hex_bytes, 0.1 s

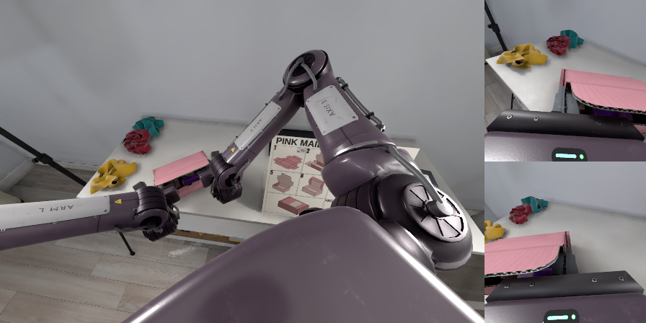R -134 514 380, -45 44 78, 87 3 48, 2. L -300 515 283, -45 44 78, 86 -3 52, 2. Base. Head -33 53. Camera 612, 0 80 60, 100 0 0

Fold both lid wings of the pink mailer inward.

8088058007FF7E4805FFF80E8047FE8007DE802FFF800800800800800
